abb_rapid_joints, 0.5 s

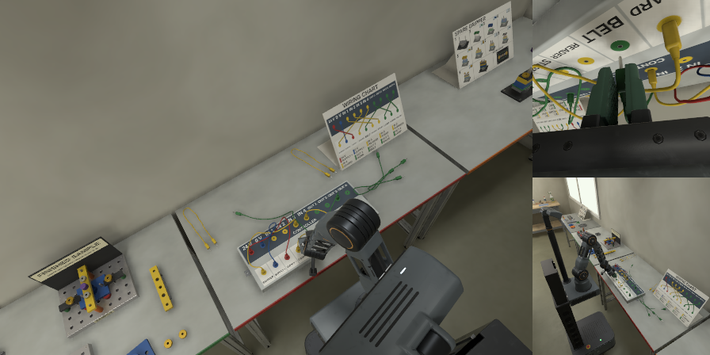R joints -13 21 144 -119 21 155, 406 18 95, 46 -22 -86, 43 91 0, 12. Torso joints 581. Base. Camera -36 318 1287, 55 -22 -81, -54 -83 -13
MoveAbsJ [-13.0,21.3,144.4,-119.4,21.4,155.1], vmax, fine, tool0;
g_MoveTo 11.8;
Set_torso [581.4];
Set_base [0.0,0.0,0.0];

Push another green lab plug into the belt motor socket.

MoveAbsJ [-13.3,24.9,143.8,-125.3,23.6,161.8], vmax, fine, tool0;
g_MoveTo 0.0;
